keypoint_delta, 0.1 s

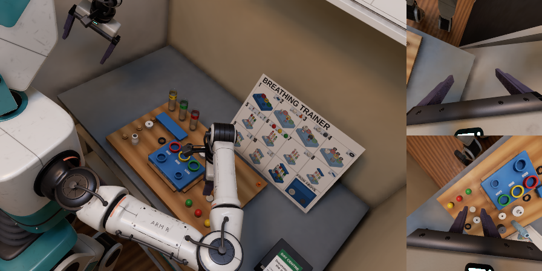R 137 880 490, 0 100 0, 2 0 100, 39. L -301 722 894, -43 89 15, -86 -45 22, 128. Base. Camera 993, 11 78 61, 99 -14 0

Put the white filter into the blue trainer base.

R516520495 L500500500
